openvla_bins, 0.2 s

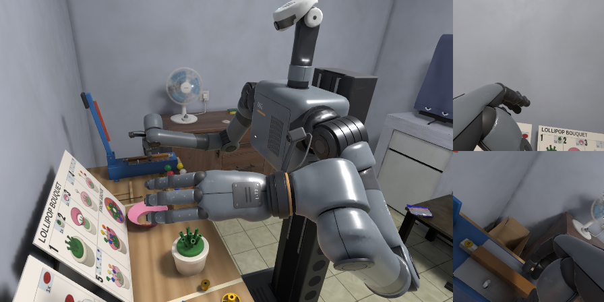R -368 19 1225, -6 89 44, -38 -43 82, 39, tips 16 19 124, 26 74 125, 6 74 125, -13 40 66. L -65 67 419, -68 21 70, 73 10 68, 96, tips 17 13 122, 29 -106 123, 6 -107 125, -18 -107 121. Base. Camera 1415, 5 -91 -42

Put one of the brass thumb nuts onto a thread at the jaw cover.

129 127 128 128 128 128 103 128 128 128 128 128 128 128 128 128 128 128 128 128 128 128 128 128 128 255 128 128 128 128 128 128 128 128 128 128 128 128 128 128 128
